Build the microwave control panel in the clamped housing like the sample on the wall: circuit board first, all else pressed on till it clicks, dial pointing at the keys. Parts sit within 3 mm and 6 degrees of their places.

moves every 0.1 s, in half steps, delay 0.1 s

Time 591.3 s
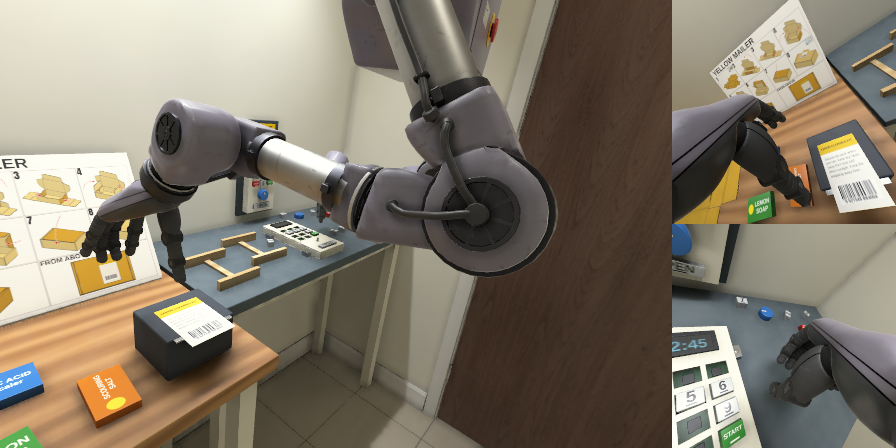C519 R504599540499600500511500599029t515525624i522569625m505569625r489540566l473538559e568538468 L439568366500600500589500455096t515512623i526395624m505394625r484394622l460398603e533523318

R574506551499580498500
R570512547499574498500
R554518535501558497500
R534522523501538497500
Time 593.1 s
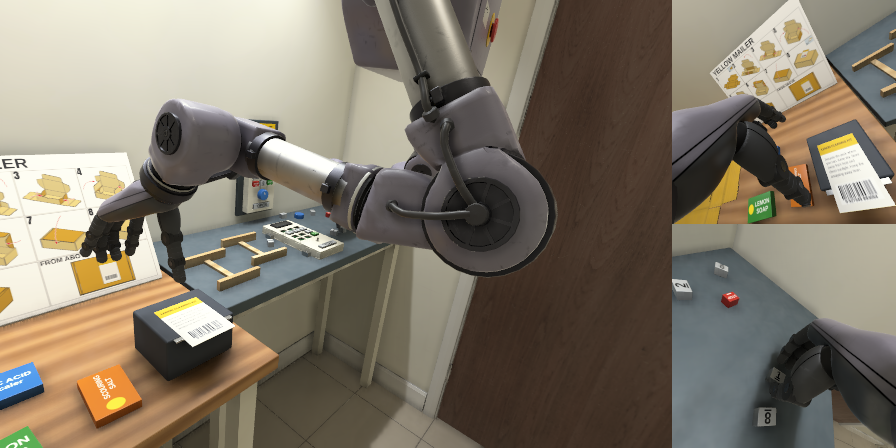C519 R520608551500600500567500574029t515525624i522569625m505569625r489540566l473537559e563538480 L439568366500600500589500455096t515512623i526395624m505394625r484394622l460398603e533523318

R500506500t500509500i499492500m500495500
Rt500505500m500495500
Rt500504500m500494500
Rt499500500i500499500m500499500
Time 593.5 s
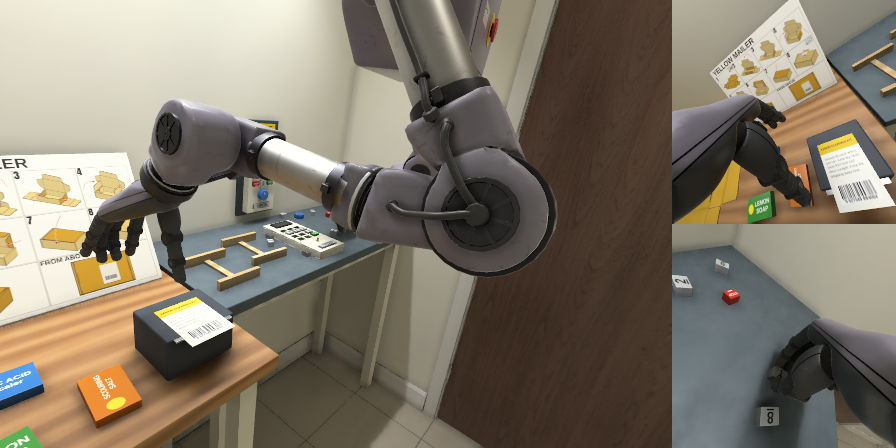C519 R520609551500600500567500574016t515531625i522562625m505562626r489540566l473538559e562538479 L439568366500600500589500455096t515512623i526395624m505394625r484394622l460398603e533523318

Rt500505499i500499500m500499499r500500499
R500498500t501508497i500498499m500499498r500500497l500500497
R500482500500498500500t501507498
R494464497500494500500t501507498i500495499m500496499r500500497
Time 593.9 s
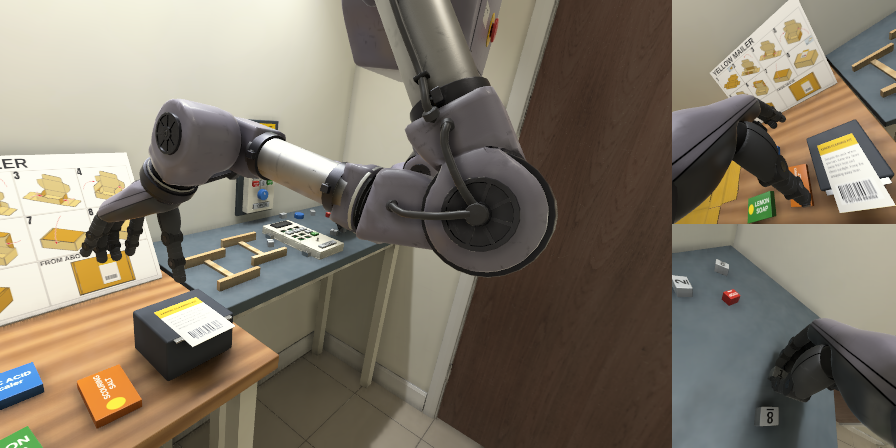C519 R520608551500600500566500575014t515533624i522562625m505563625r489540564l473538557e563538479 L439568366500600500589500455096t515512623i526395624m505394625r484394622l460398603e533523318

R476450483500476500500r500500497l500500498
R451446467498454501500l500500498
R428464450498434501500r500500497l500500498
R416488443500422500500
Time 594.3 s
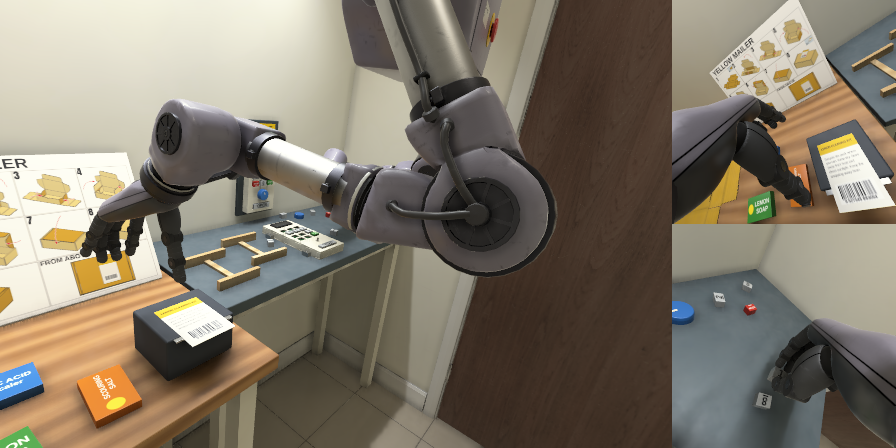C519 R513598546500600500547500588014t515532624i522561626m505562625r489540561l473538555e566538476 L439568366500600500589500455096t515512623i526395624m505394625r484394622l460398603e533523318

R410500436500414500500r500501497l500501498
R411500438501414502500
R410500441499414503500
R408502437498412501500
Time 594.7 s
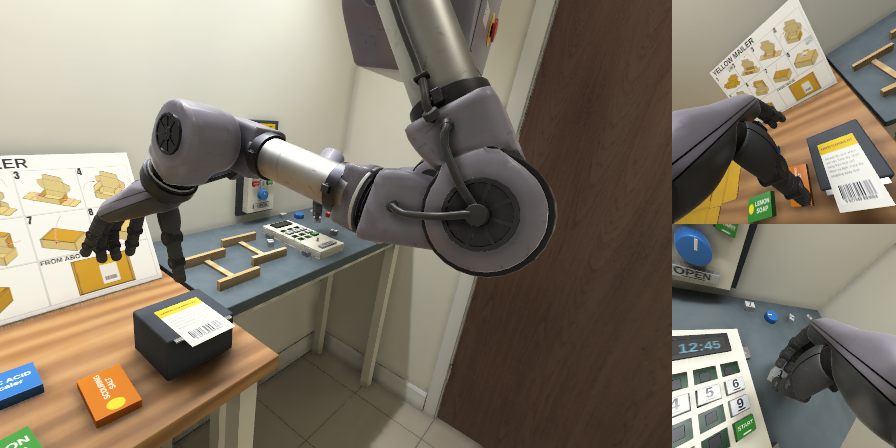C519 R494597533501600500486500599014t515532624i522561626m505562625r488541558l473538553e565540463 L439568366500600500589500455096t515512623i526395624m505394625r484394622l460398603e533523318

R408504437499412503500r500501499l500501499
R413506442499418503500
R434510456499438503500
R452514469499456503500
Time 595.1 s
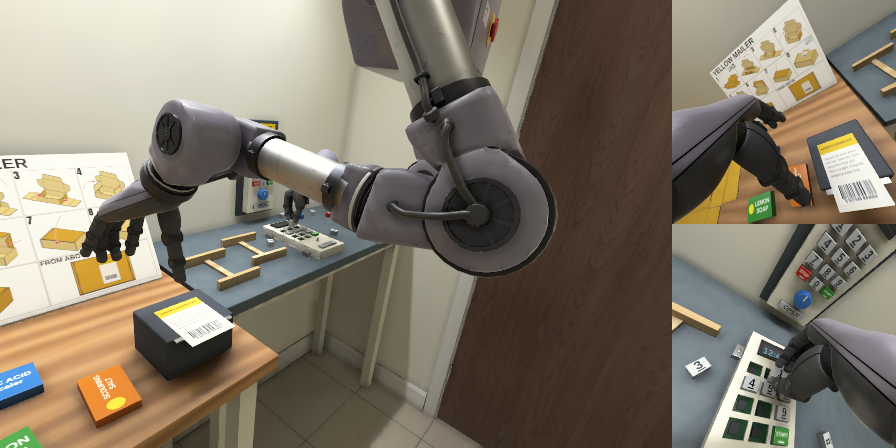C519 R475598521501600501432500573014t515532624i522561626m505562625r488542557l472539552e559541457 L439568366500600500589500455096t515512623i526395624m505394625r484394622l460398603e533523318

R477516483498476501500
R491512496
R498510501
hold
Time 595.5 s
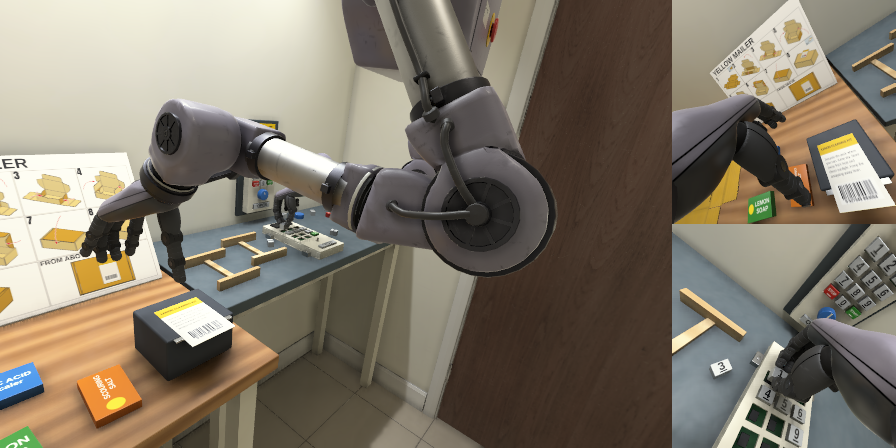C519 R471601518500600500422500562014t515532624i522561626m505562625r488542557l472539552e555541456 L439568366500600500589500455096t515512623i526395624m505394625r484394622l460398603e533523318

hold
R500502500
hold
hold
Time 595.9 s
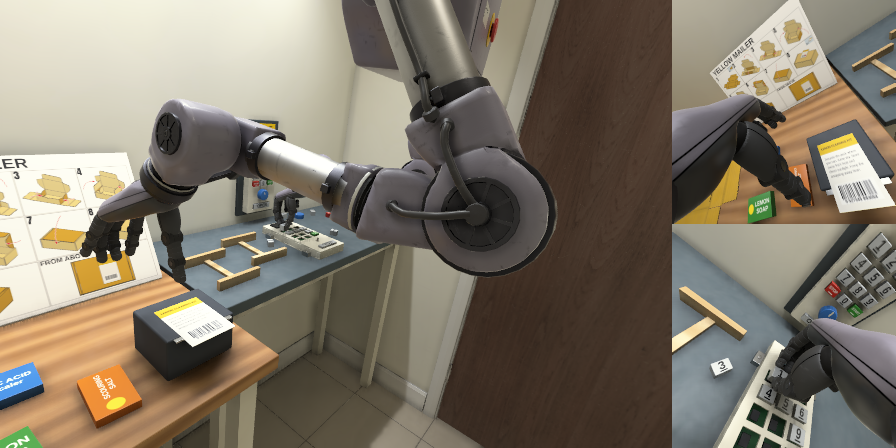C519 R471602518500600500422500562014t515532624i522561626m505562625r488542557l472539552e556541457 L439568366500600500589500455096t515512623i526395624m505394625r484394622l460398603e533523318

hold
R500504500497500504500
R501508502495502507500t500505499i500497499m500498499
R501510502t500502500i500499500m500499500
R500508500t500499500i500501500m500501500
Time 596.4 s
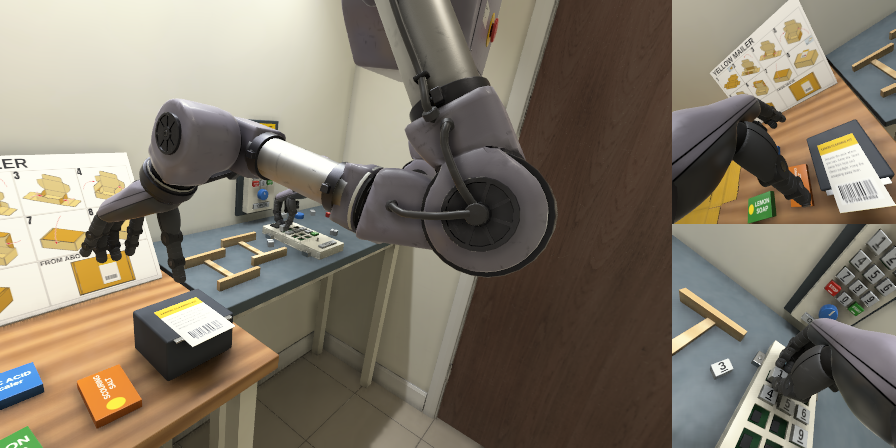C519 R471603518497600498422499563014t515532624i522561626m505562625r488542557l472539552e557541458 L439568366500600500589500455096t515512623i526395624m505394625r484394622l460398603e533523318

R499508498
R500508500t500499500i500501500m500501500
R500506500i500501500m500501500
Rt500497500i500503500m500503500
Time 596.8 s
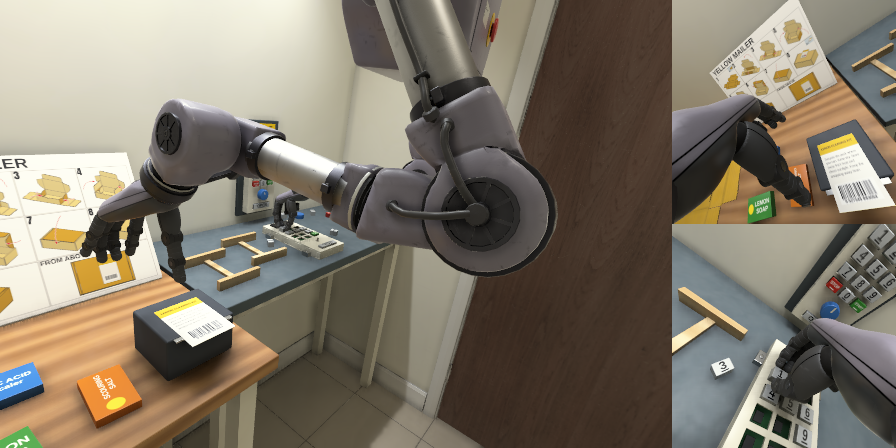C519 R471604518497600498422499563017t515530624i522562626m505563625r488542557l472539552e556541458 L439568366500600500589500455096t515512623i526395624m505394625r484394622l460398603e533523318

Ri500503500m500503500
Rt500497500i500503500m500503500
R502498499t500497500
R502494499t500497500
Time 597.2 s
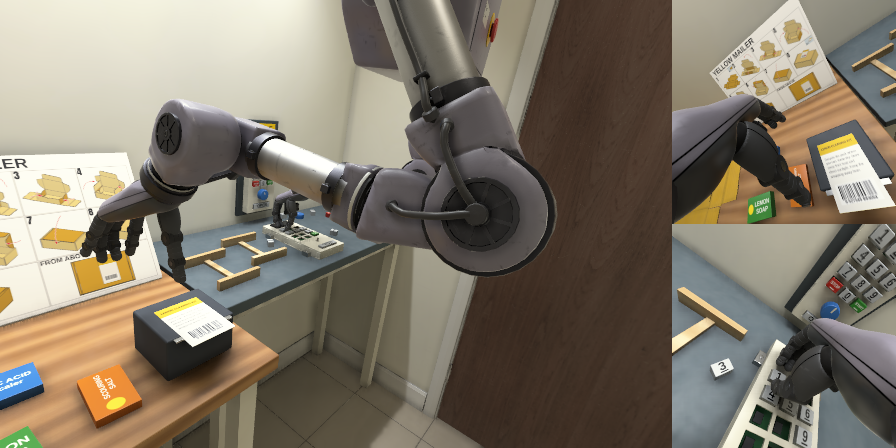C519 R471604518497600498422499563021t515529624i522565626m505566625r488542557l472539552e556541458 L439568366500600500589500455096t515512623i526395624m505394625r484394622l460398603e533523318

R500492500i500501500r500499501l500500501
Rt500501500r500499505l500499504
Rr500498506l500499505
Rr500499506l500499505
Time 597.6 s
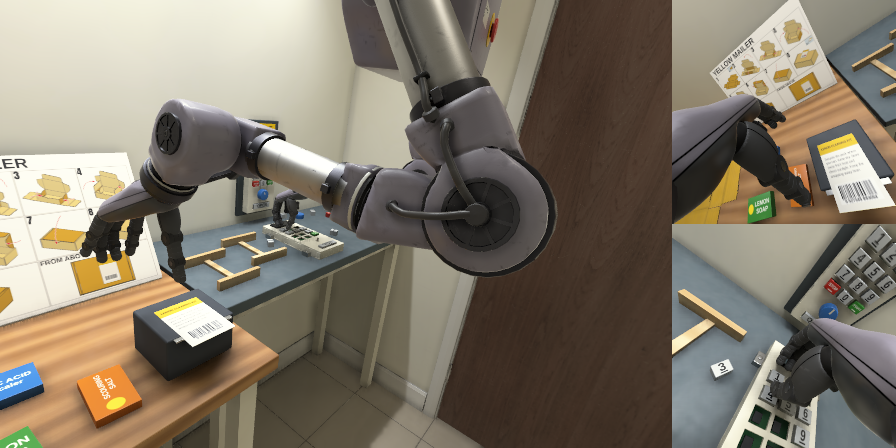C519 R471603518497600498422499563025t515526624i522567626m505567626r488541558l473539553e556541458 L439568366500600500589500455096t515512623i526395624m505394625r484394622l460398603e533523318

R499500503501500502500r500499504l500499504
R488500511505500502500r500500503
R478502518512500501500
R481506512r500500501
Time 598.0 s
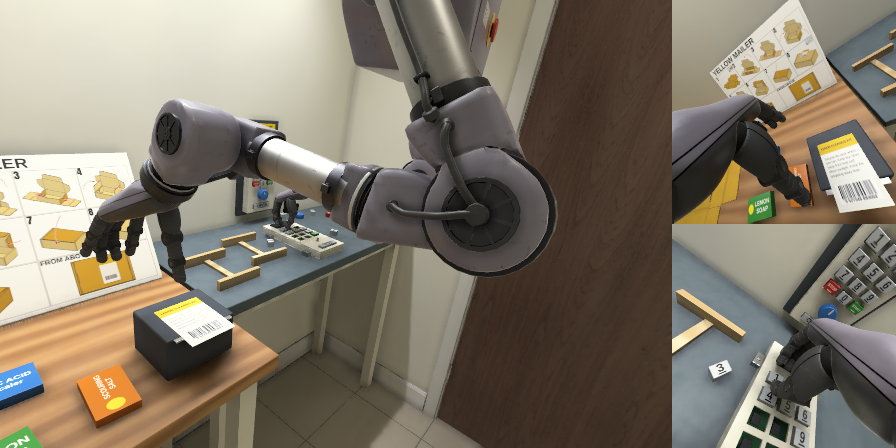C519 R470603519496600499422497563024t515528624i522567626m505567625r489540565l473538559e556541458 L439568366500600500589500455096t515512623i526395624m505394625r484394622l460398603e533523318

R495512503503500501500
R504516498
R505520497
R505520497t499500501
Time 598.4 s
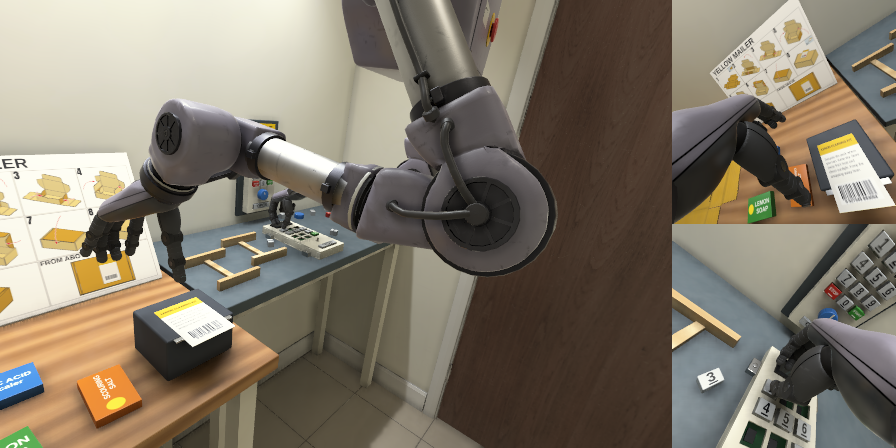C519 R467604521496600503422495563024t516527624i522567626m505567626r489540566l473538559e553541458 L439568366500600500589500455096t515512623i526395624m505394625r484394622l460398603e533523318

hold
hold
R505504497
R504490500t498499501i500501500m500502500
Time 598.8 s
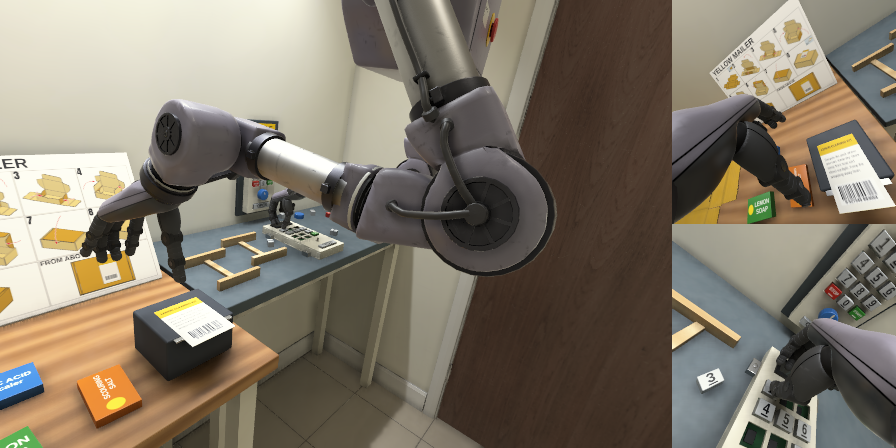C519 R467603521496600503422495563025t516527624i522567626m505567626r489540566l473538559e553541458 L439569366500600500589500455096t515512623i526395624m505394625r484394622l460398603e533523318

R505480502503496501500t498496501i500502500
R510476506501488502500t500497500
R527484513500468500500t501499499
R545490521499446498500
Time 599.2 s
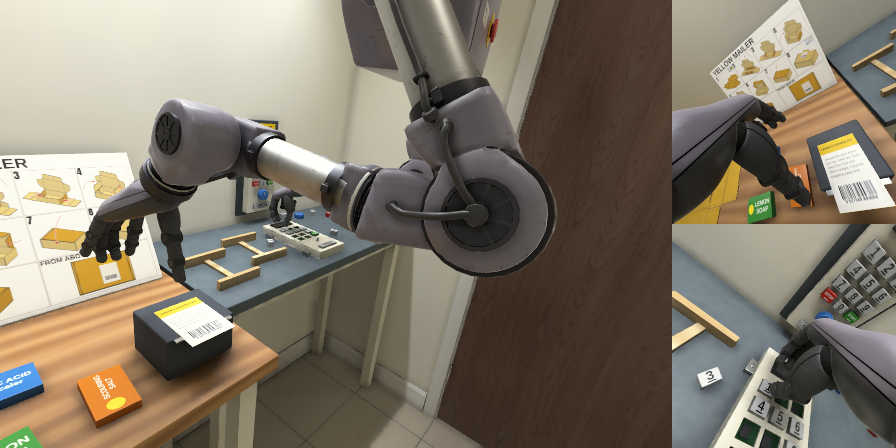C519 R469600522496600503418495557029t514525625i522569626m505568626r489540566l473538559e558541462 L439568366500600500589500455096t515512623i526395624m505394625r484394622l460398603e533523318

R559496526499430498500
R564498527499422498500
R568498530497418499500
R568498530496418497500
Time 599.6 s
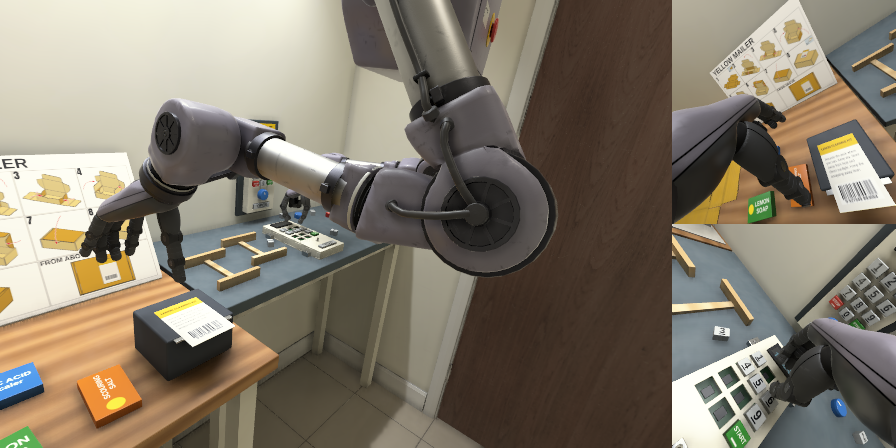C519 R482599527497600501400497509029t515525624i522569626m505568626r489540566l473538559e575533485 L439568366500600500589500455096t515512623i526395624m505394625r484394622l460398603e533523318

R568498530499418498500
R568498530499418498500
R566498531498418496500
R566500531498418496500
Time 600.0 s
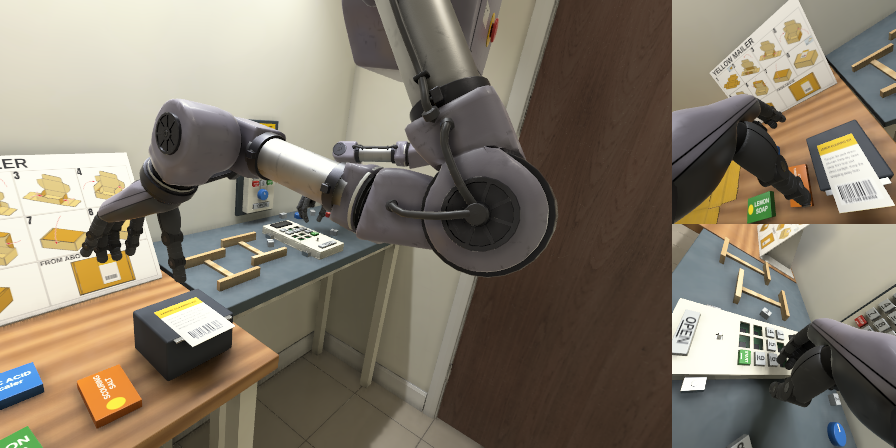C519 R495599532498600500410498457029t515525624i522569626m505568626r489540566l473538559e578524501 L439568366500600500589500455096t515512623i526395624m505394625r484394622l460398603e533523318

R566506531499418498500
R564512527499424498500
R549518520499440498500
R533522512499458498500
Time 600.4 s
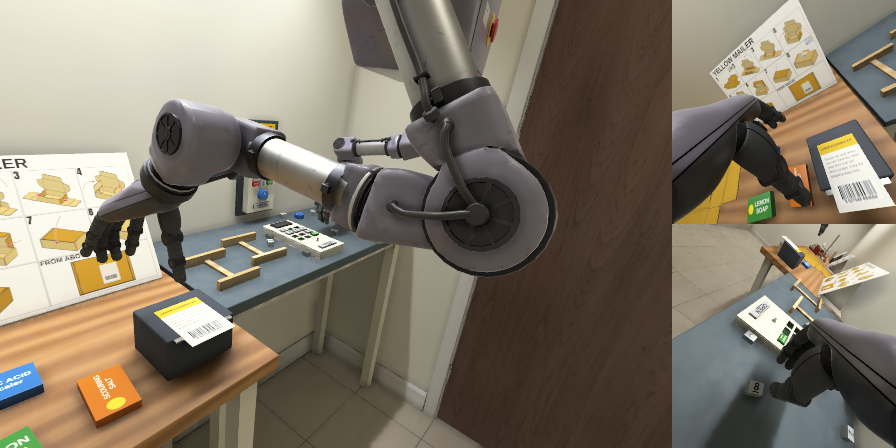C519 R509600539499600500448500415029t515525624i522569626m505568626r489540566l473538559e571521509 L439568366500600500589500455096t515512623i526395624m505394625r484394622l460398603e533523318

R516520505499480498500
R505516502499492498500
hold
R500504500
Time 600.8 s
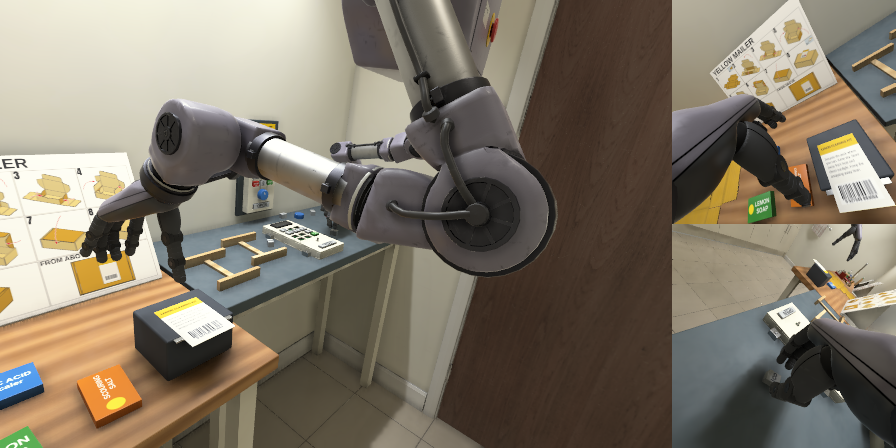C519 R513605540499600499465499406029t515525624i522569626m505568626r489540566l473538559e565523509 L439568366500600500589500455096t515512623i526395624m505394625r484394622l460398603e533523318

hold
R500502500
hold
hold
R499506498
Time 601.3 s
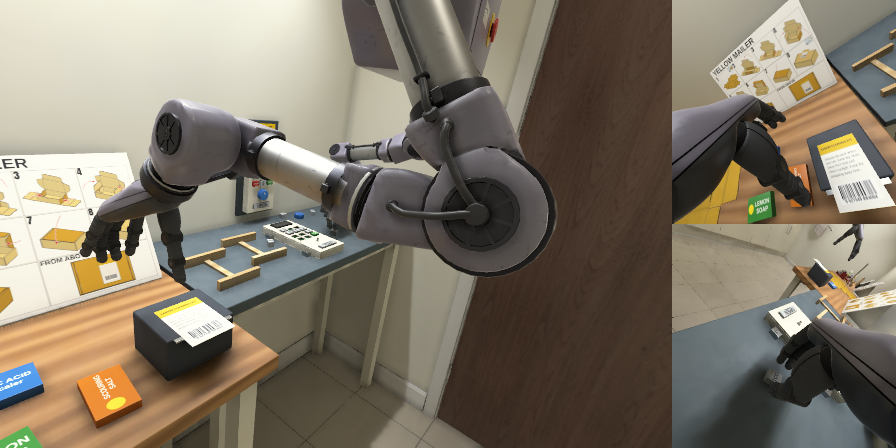C519 R513605540500600499466499406029t515525624i522569626m505568626r489540566l473538559e564523509 L439568366500600500589500455096t515512623i526395624m505394625r484394622l460398603e533523318

R498512496502498499500
R498516496
R499516498t500502500i500497500m500498500
R501512502t500505500i499493500m500494500
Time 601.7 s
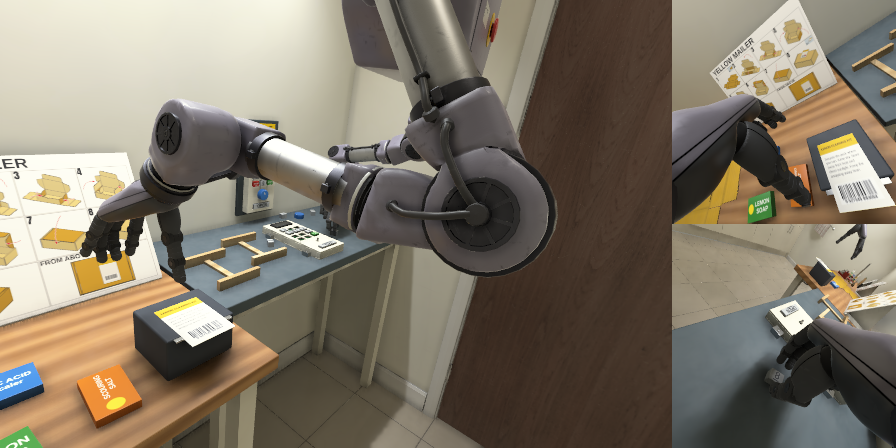C519 R513607540500600500466500406029t515525624i522569626m505568626r489540566l473538559e563524508 L439568366500600500589500455096t515512623i526395624m505394625r484394622l460398603e533523318

R501508502t500509500
Rt500504500i499493500m500494500
Rt500504500m500494500
Rt500501499i500497499m500499499
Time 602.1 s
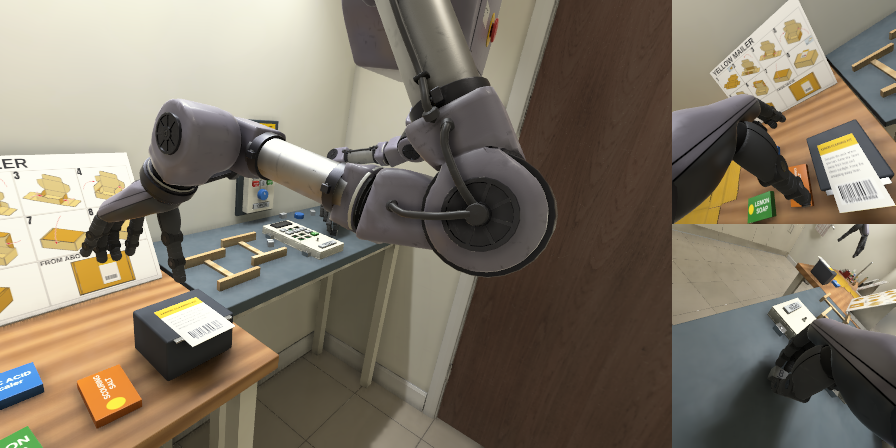C519 R513609540500600500466500406016t515531624i522562626m505563626r489540566l473538559e561525508 L439568366500600500589500455096t515512623i526395624m505394625r484394622l460398603e533523318

Rt501507498i500497498m500498498r500500498l500500499
R500498500t501508497i500497498r500500497l500500497
R498482501t501508498i500496499
R497464499500504500500m500497499r500500497
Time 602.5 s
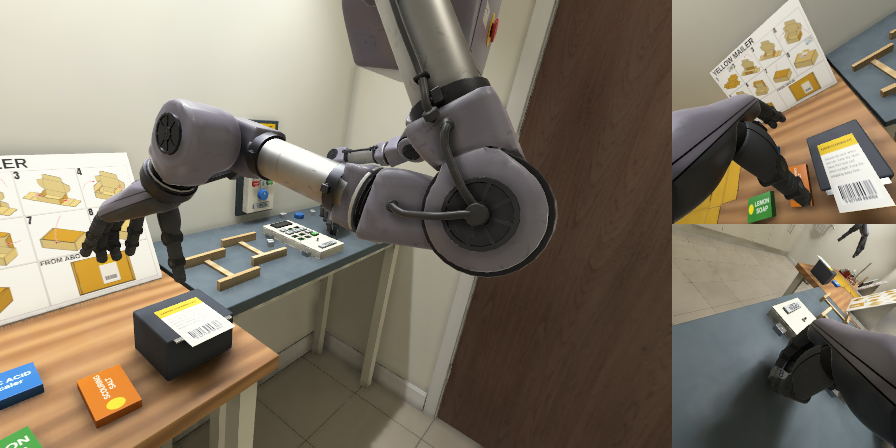C519 R513609540500600500466500406015t515531624i522561625m505561625r489540564l473538558e561525508 L439568366500600500589500455096t515512623i526395624m505394625r484394622l460398603e533523318

R491452491500522500500t500506499r500500497l500500498
R481448481500544500500l500500498
R468466469498564501500r500500497l500500498
R461488464498578501500
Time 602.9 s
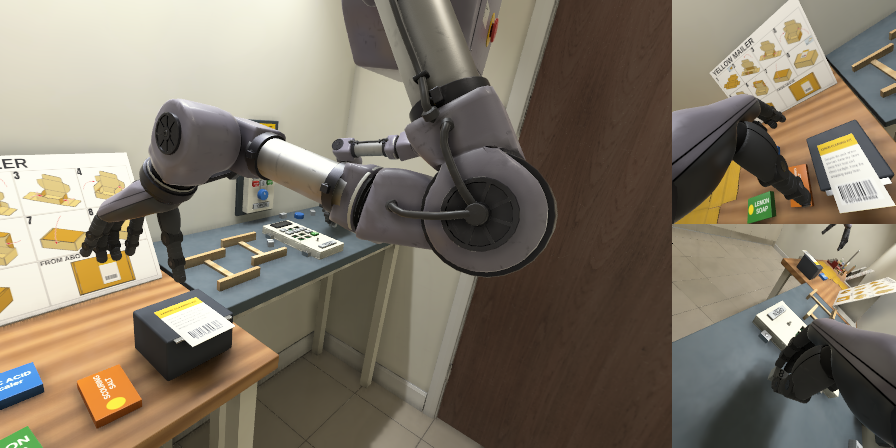C519 R510599538501600501447501415014t515531624i522561626m505561625r489540561l473538555e576519509 L439568366500600500589500455096t515512623i526395624m505394625r484394622l460398603e533523318

R459498461499584503500t501507498r500501498l500501498
R459502461501586502500
R459502461501586502500
R456500460501586502500r500501499l500501499
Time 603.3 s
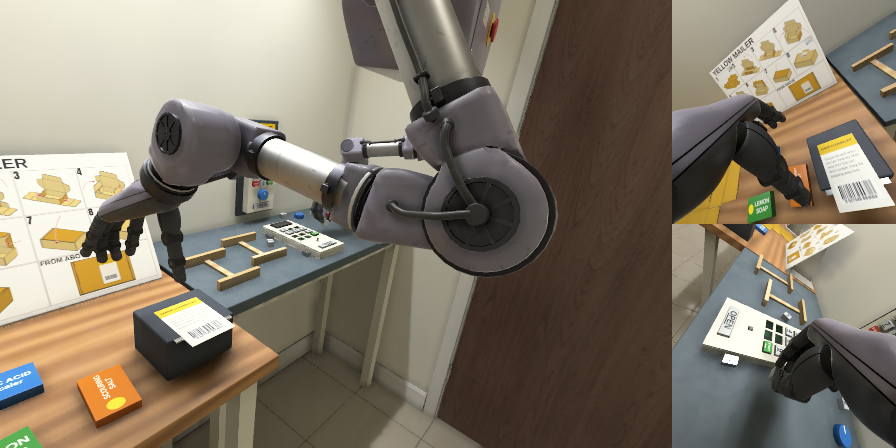C519 R502598531502600500411501455014t515532624i522561626m505561625r488541558l473538553e585519503 L439568366500600500589500455096t515512623i526395624m505394625r484394622l460398603e533523318

R457500461502586504500
R455500462502586504500
R457502461501586502500
R460502462502582499500
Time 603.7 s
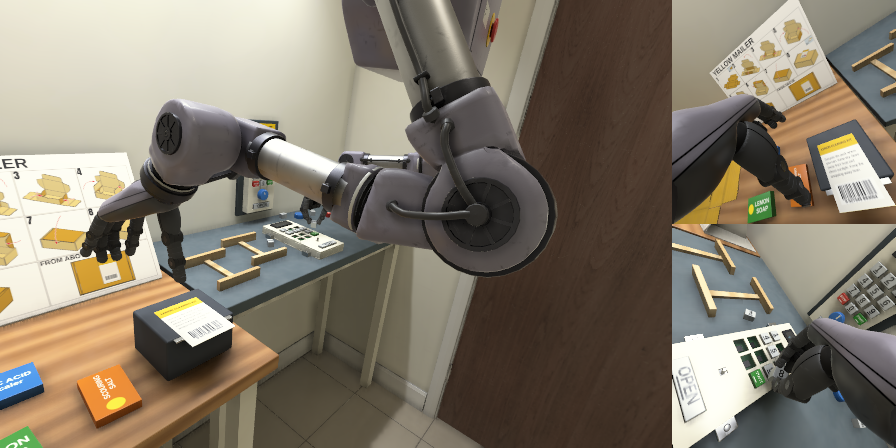C519 R492598521500600499403500524014t515532624i522561626m505561625r488542557l472539552e582533472 L439568366500600500589500455096t515512623i526395624m505394625r484394622l460398603e533523318

R469508471504564498500
R478512480502544499500
R489512492502522499500
R496512497
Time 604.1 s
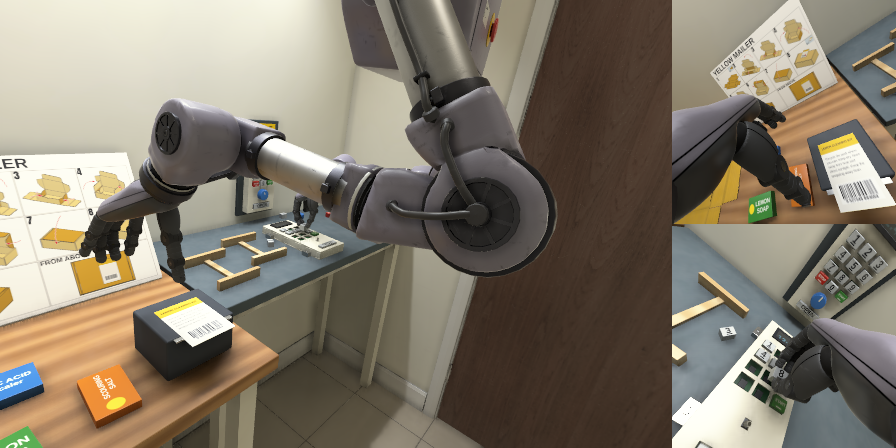C519 R486600516500600499421501561014t515532624i522561626m505561625r488542557l472539552e571538456 L439568366500600500589500455096t515512623i526395624m505394625r484394622l460398603e533523318

R500510500
R500506500
hold
hold
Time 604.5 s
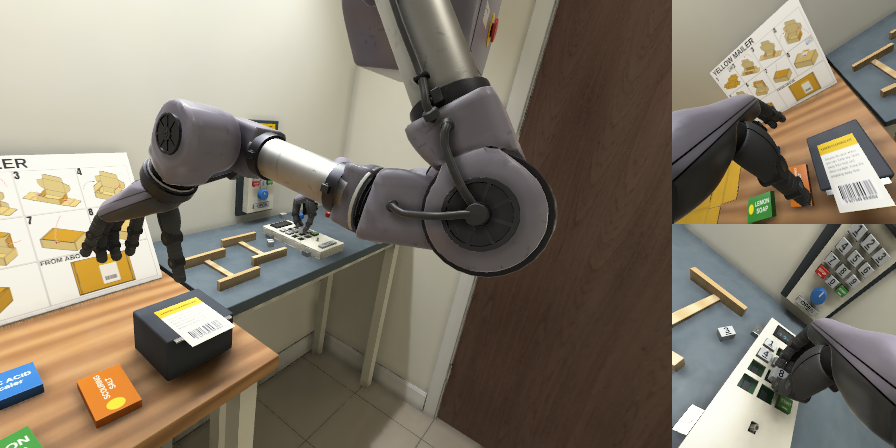C519 R486601516500600500422500562014t515532624i522561626m505561625r488542557l472539552e571538456 L439568366500600500589500455096t515512623i526395624m505394625r484394622l460398603e533523318

R500502500
Rm500498500
hold
hold
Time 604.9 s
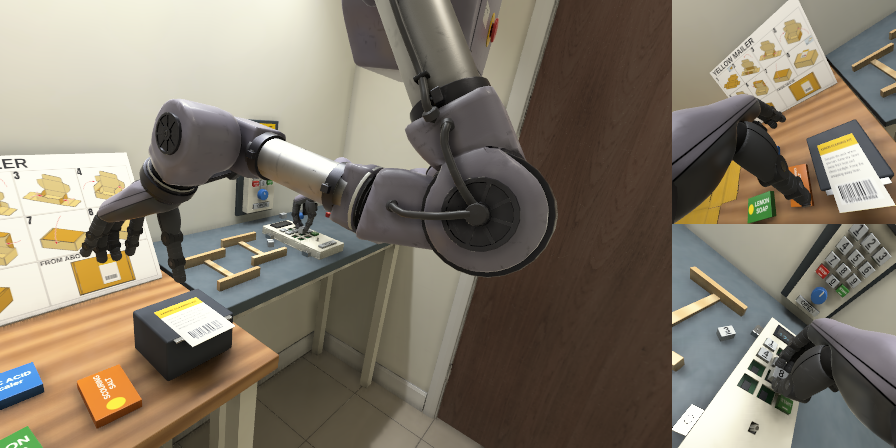C519 R486602516500600500422500562014t515532624i522561626m505562625r488542557l472539552e571538456 L439568366500600500589500455096t515512623i526395624m505394625r484394622l460398603e533523318

R500504500496502500500
R497508499493504499500t501505499i500497499m500498499
R498508501t500502500i500499500m500499500
R500508500t500499500i500501500m500501500
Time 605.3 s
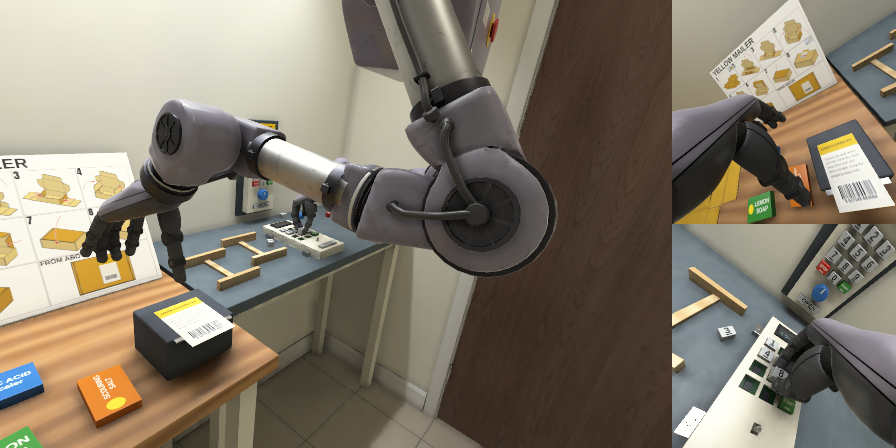C519 R486603516500600497423502564015t515532624i522561626m505562625r488542557l472539552e570538456 L439568366500600500589500455096t515512623i526395624m505394625r484394622l460398603e533523318

R502508499
R500506500t500499500i500501500m500501500
R500504500t500499500i500501500m500502500
Rt500497500i500504500m500504500
